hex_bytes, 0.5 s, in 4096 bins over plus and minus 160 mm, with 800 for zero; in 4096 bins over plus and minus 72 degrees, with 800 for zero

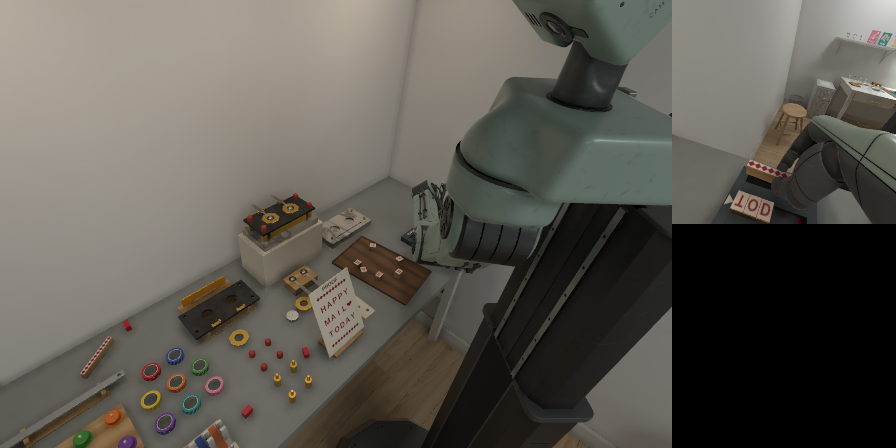R 499 859 1012, 30 92 27, 66 0 -75, 0, tips 20 42 148, 22 68 150, 8 54 75, -13 52 67. Base. Camera 931, 3 62 79, 100 -5 0

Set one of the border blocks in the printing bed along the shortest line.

79081C8FD87C77D80FFFF800800800800800800800800800800800800800800800
